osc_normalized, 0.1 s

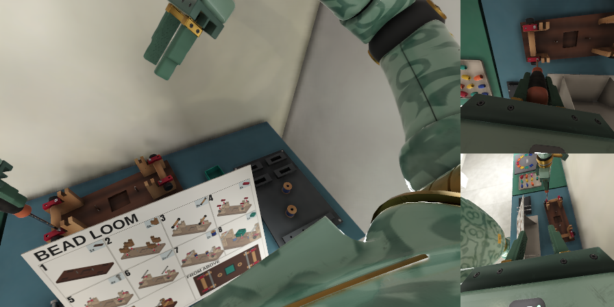R 415 -100 468, 0 71 -70, 100 0 0, 44. L 491 252 236, -1 0 -100, -29 -96 0, 29. Base. Head -31 50. Camera 105 -39 614, 55 -32 -77, -51 -86 0

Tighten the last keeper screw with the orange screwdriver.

[0.000, 0.000, 0.000, 0.000, 0.000, 0.000, 0.20, 0.000, 0.000, 0.000, 0.000, -0.001, 0.344, 0.66, 0.000, 0.000, 0.000, 0.000, 0.000]
